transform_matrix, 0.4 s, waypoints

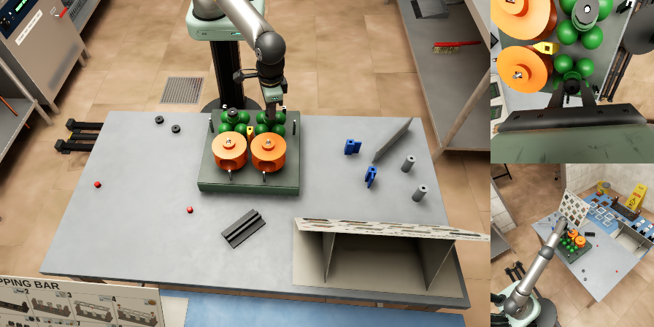R 663 286 164, 0 0 -100, -97 -25 0, 29. Base. Camera 1370 330 912, -56 -11 -82, -10 99 -7
matrix: 0.254 -0.967 0.005 0.663 -0.967 -0.254 -0.004 0.286 0.005 -0.003 -1.000 0.164; gripper: 0.029
base: 0.000 0.000 0.000

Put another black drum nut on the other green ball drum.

matrix: -0.567 -0.824 -0.001 0.665 -0.824 0.567 -0.006 0.286 0.005 -0.002 -1.000 0.162; gripper: 0.020
base: 0.000 0.001 0.000
